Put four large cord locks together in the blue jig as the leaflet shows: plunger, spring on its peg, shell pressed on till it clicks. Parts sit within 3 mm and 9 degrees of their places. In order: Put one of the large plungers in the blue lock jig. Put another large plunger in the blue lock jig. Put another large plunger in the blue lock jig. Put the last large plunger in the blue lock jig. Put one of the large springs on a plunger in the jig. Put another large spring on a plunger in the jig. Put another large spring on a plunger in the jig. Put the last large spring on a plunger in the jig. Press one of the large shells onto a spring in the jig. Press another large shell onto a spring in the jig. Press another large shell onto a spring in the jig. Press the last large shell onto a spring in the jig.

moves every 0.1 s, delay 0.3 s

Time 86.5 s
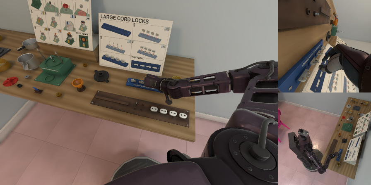C555 R516624358503561580400496507006t512526605i513552605m506537562r492534555l482533550e592563305 E478554

R474508455499486498500
R477512461499487498500
R482516470500489499500
R488513481500492499500
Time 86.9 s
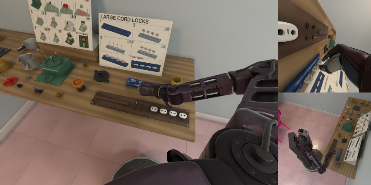C555 R506623342488560579401498487006t512526605i513552605m506537562r492534555l482533550e591562306 E478554

R494506492
hold
hold
R500500499
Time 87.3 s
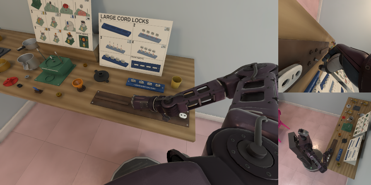C555 R498629329477561576404500471006t512526605i513552605m506537562r492534555l482533550e588567308 E478554

hold
hold
R499503500
R499507500
R499508500
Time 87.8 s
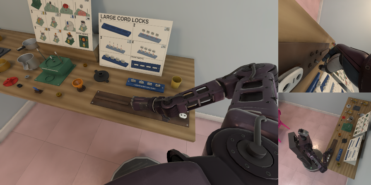C555 R498629329477561575405501470006t512526605i513552605m506537562r492534555l482533550e587567308 E478554

R499506499
R499504499
R500502500
R500501500
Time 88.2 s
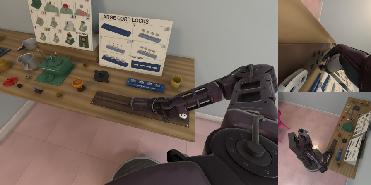C555 R498632329477561575405500470006t512526605i513552605m506537562r492534555l482533550e587569308 E478554

hold
hold
hold
Rt500505500i500495500
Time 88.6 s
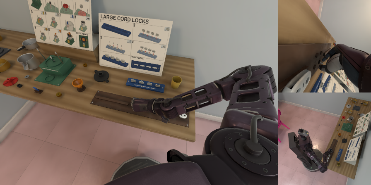C555 R498633329477561575405501470006t512526605i513552605m506537562r492534555l482533550e587570308 E478554

hold
Rt500502500i500497500
Rt500502499i500497499m500500499r500500499
Rt500501500i500499500m499500500r499500500
Rt500502500i500498500
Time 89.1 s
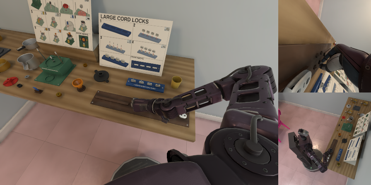C555 R498633329477561575405501470000t513530605i513548606m506537562r492534555l482533550e587570308 E478554

Rm500499499r500500499l501500499
Ri500497499
Rt500502499
R499499499
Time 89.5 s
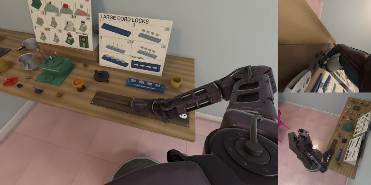C555 R498633329477561575405501470000t513531605i513547606m505537562r491534555l482533550e587570308 E478554

R499498499
R499496500
R499494500
R499492499
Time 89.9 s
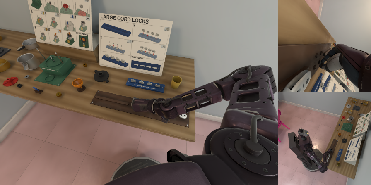C555 R498633329477561575405500470000t512531604i514546605m505536561r492534554l482533549e587569308 E478554

R499490499
R503488504500503501500
R511487511500508501500e508490495
R520487518501512500500e511488492
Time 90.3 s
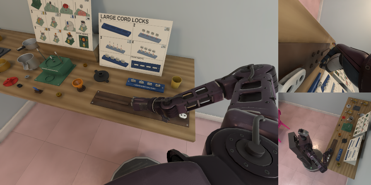C555 R498630329477561575405501470000t512531604i514546605m505536561r492534554l482533549e587568308 E478554

R526489524501513500500
R531491529501513500500
R534492532501514500500
R533495532502514500500
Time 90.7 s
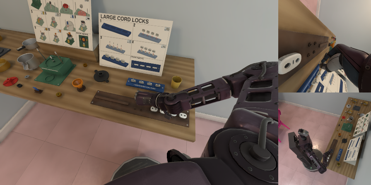C555 R505625334486561578402500483000t512531604i514546605m505536561r492534554l482533549e590564306 E478554

R531499530502513499500
R526503525501512499500
R520508518501510500500
R512508511501507500500
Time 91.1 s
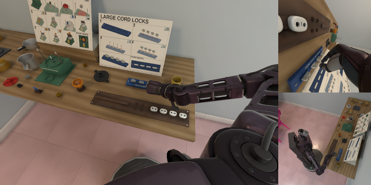C555 R519622348502559580400500503000t512531604i514546605m505536561r492534554l482533549e597561300 E478554

R504503505
hold
hold
R499500499
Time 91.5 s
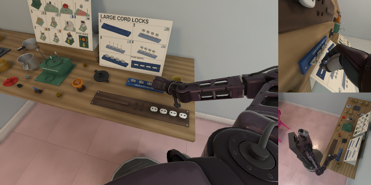C555 R527625355512559580401500515000t512531604i514546605m505536561r492534554l482533549e598561299 E478554

R499501499500500502500
R499502500500500504500
R500503500499500504500
hold
R499501500500500501500
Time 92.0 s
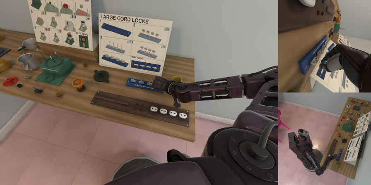C555 R527625355512559580401499515000t512531604i514546605m505536561r492534554l482533549e597561299 E478554

R498501500
hold
R499500499
hold
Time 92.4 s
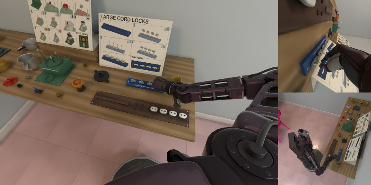C555 R527626356509560580401495515000t512531604i514546605m505536561r492534554l482533549e598562298 E478554

R500500498
R500500499t501503500r500500499
R500500500
hold
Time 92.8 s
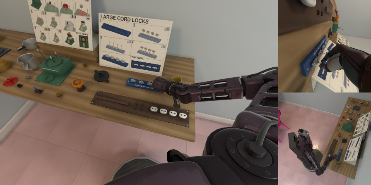C555 R527626356509560580401495515000t512531604i514546605m505536561r492534554l482533549e597562299 E478554

R499502500
hold
R499503500t500502499
hold
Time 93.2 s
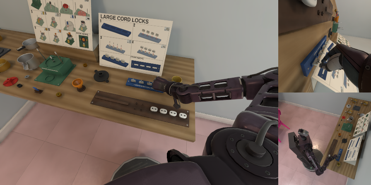C555 R527627356509560580401495515000t513532605i514546605m505536561r492534553l482533549e598562298 E478554

Ri500499500
Ri500498500
hold
R499500499
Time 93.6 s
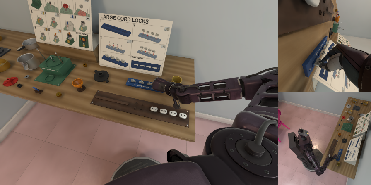C555 R527628356509560580401495515000t513532604i514546605m505536561r492534553l482533549e597562299 E478554

hold
Rt500501500i500499500
Rt500501500i500501500
Rt500498500i500502500
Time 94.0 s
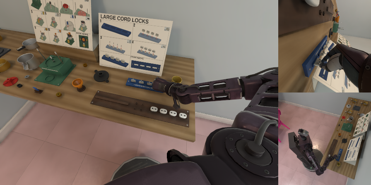C555 R527628356509560580401495515000t513532604i513547606m505536561r492534553l482533549e597562299 E478554

Rt500496500i499504500
Rt500489500i499511499r500500501
Rt500483500i499517499m500500501l500500501
Rr500500501
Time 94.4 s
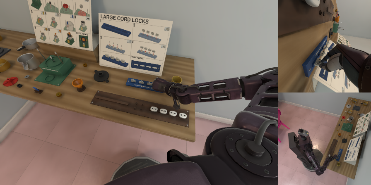C555 R527628356509560580401495515000t513531605i513548606m505536561r492534553l482533549e597562299 E478554

Ri500508500r500500501
hold
Rr500500501
Rm500501501
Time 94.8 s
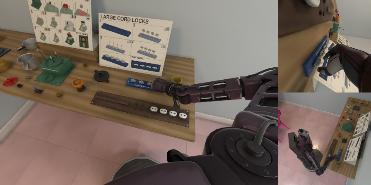C555 R527628356509560580401495515021t513516605i512563605m505536561r492534554l482533549e597562299 E478554

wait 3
R499498499
R499496499
R500492500497500500500
R500488501492500501500
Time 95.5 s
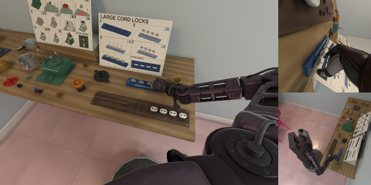C555 R527628356509560580401495515026t512513604i513566605m505537563r492534555l482533550e597562299 E478554

R501488499487501502500
R503491495483501503500
R506493491481500503500
R508494488481500504500
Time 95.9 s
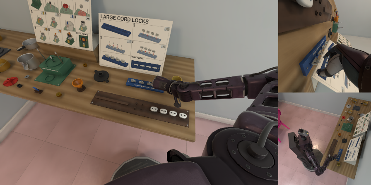C555 R528625356509564576401495516026t512513604i513566605m505537563r492534555l482533550e598560298 E478554

R510496485481501504500
R511497483481501504500
R512498481481501503500
R513499479481501503500
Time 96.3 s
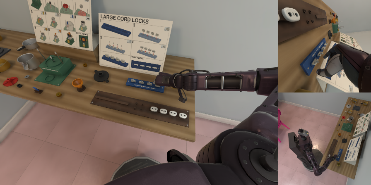C555 R530622352506582557402495517026t513513604i513566605m505537563r492534555l482533550e601556294 E478554

R514499477480500504500
R514500477480500504500
R514501477481500503500
R514502476480500503500
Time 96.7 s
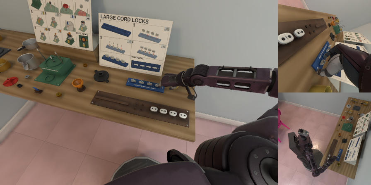C555 R536622343502595532402495521026t513513604i513566605m505537563r492534555l482533550e605554288 E478554

R514502476480500504500
R514502477481501504500
R515503478481501503500
R514504479481500503500
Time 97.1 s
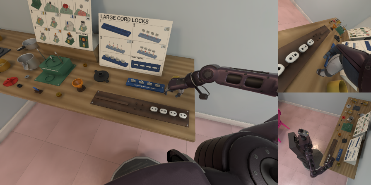C555 R542622332497600504403496522026t513513604i513566605m505537563r492534555l482533550e608555282 E478554

R513505481480500503500
R511506483480500503500
R510507485481501503500
R509507487481501503500
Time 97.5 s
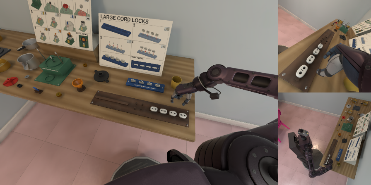C555 R548624322491597476403497524026t513513604i513566605m505537563r492534555l482533550e609555279 E478554

R507507490483500503500
R505508493486500502500
R503506495490500501500
hold
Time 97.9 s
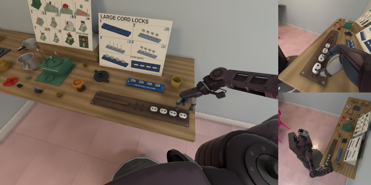C555 R553626314486585450403499525026t513513604i513566605m505537563r492534555l482533550e607555283 E478554

R499500499
hold
hold
R499503500
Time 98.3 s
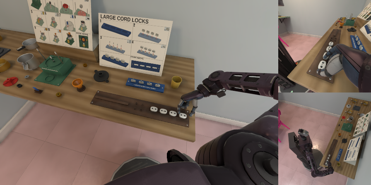C555 R555628312484576438403500525026t513513604i513566605m505537563r492534555l482533550e605556287 E478554

R499506500
R499507499
R499507499
R499506500
R499505500
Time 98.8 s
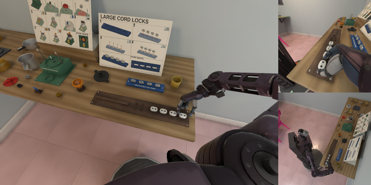C555 R555630312484577438403500526026t513513604i513566605m505537563r492534555l482533550e605556288 E478554

hold
hold
Rt500505500i500495500
hold
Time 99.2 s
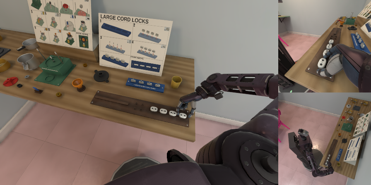C555 R555632312484577438403500525026t513513604i513565605m505537563r492534555l482533550e604556290 E478554

Rt500505500i500495500
Rt500504500i500495500
Rt500502500i500497500
Rt500506499i500492499m500500498r500500498l500500499
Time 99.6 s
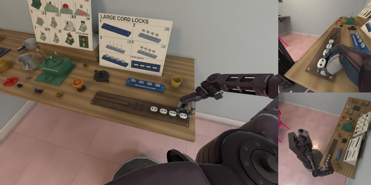C555 R555632312484577438403500525020t513517605i513563606m505537563r492534555l482533550e604556290 E478554

Rt501508498i501490498m500500497l501500498
Rr500500497
Rt501510498i501489498m500500497l501500498
Rt500507499i500492499r500500498l500500498
Rt500508499m500500497r500500498l500500498
Rt501509499i501490498r500500498l500500498
R500498500t501510498m500500497r500500498
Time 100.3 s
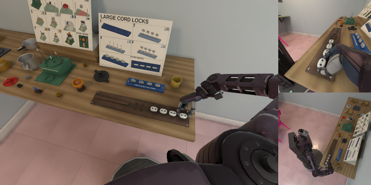C555 R555632312484577438403500525019t513518604i513561606m505537559r492534552l483533547e604556290 E478554

R499496500r500500498l500501498
R499491499505500499500t501509498i501492498m500500498
R498488499511500497500t500505499i500494499r500501499
R493488502515500496500i500495499m500500501l500501500
R486491507517500496500r499501501l500500501
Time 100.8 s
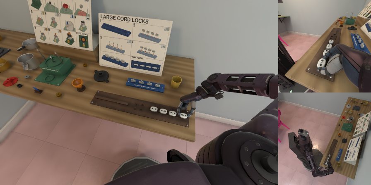C555 R555632312484577438403500525018t513518604i513561606m506537555r492534550l482533545e604556289 E478554

R481492513518500496500m500500502
R478492516518500496500
R474492519518500496500
R470492521518500496500
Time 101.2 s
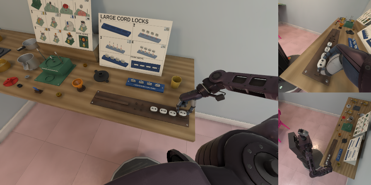C555 R552628314488588455403500525019t512518604i513561605m505537555r492534549l482534544e608555282 E478554

R467492523519501496500
R466493525519500495500
R465494526519500495500t501507499i501492499
R464495526518500496500t501508499m500500499
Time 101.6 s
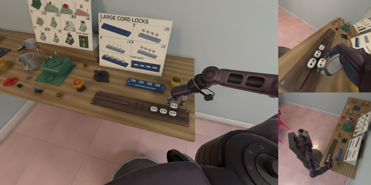C555 R542625323494598480403499525019t512518604i513561605m505537556r491535550l482534545e607555283 E478554

R462495527518500496500t501509498i501491498r500501499l500501499
R462496528519500496500t500510498i501490498m500500498r500501498
R464498527519501496500m500500498
R465498526519501496500r500501498l500501499
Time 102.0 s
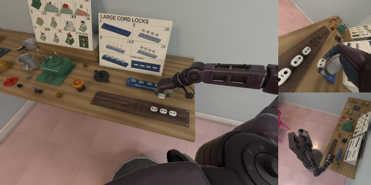C555 R528622335501600507403499525019t513518604i513561606m505537556r491535550l482534545e601554294 E478554

R466499525519500495500m500501498
R468500524519500495500
R470502523519501495500
R473503520519501495500
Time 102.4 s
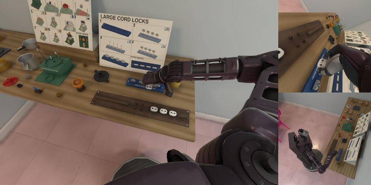C555 R512621347506594534403498525018t512518604i513561605m506537554r491536548l482535544e591556307 E478554

R477504517519501495500
R481505514518501496500
R486507511516501496500
R490507507513500496500
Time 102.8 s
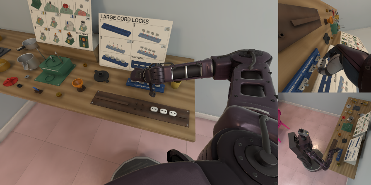C555 R499620358512581558403498524019t512518604i513561605m506538553r491536547l481535543e578562316 E478554

R495504503507500498500t501508499i501492499
Rt501505499i501495499m500499501r500499501l501499500
Rm500499503r500499502l501499501
Rr500499502l501499502
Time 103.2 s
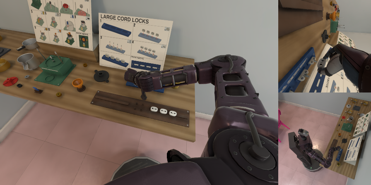C555 R493622363517565574403497524019t512518604i513561605m506538553r491536547l481535543e570569319 E478554

Rm500500503r500499502
hold
R499501500501500499500
R499503500502501497500
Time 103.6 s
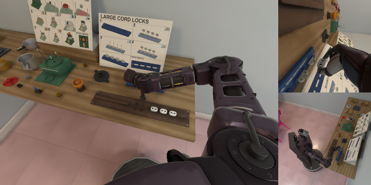C555 R492623364517563575403497524019t513517604i513561605m505537555r491535549l482534545e570570319 E478554

R499504500
R500504500
R500503499
hold
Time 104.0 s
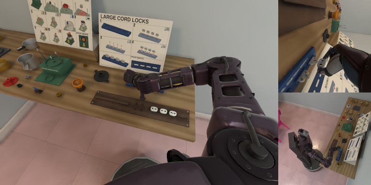C555 R492624364519562576403499525019t513517604i513561605m506537557r492535550l482534545e569570320 E478554

hold
hold
R499499500
R499497500
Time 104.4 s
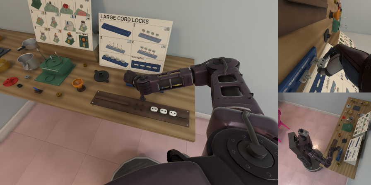C555 R493625364519562576403499525019t513517604i513561605m506537557r492535550l482534545e569571320 E478554

R499495499
R500495499
hold
hold
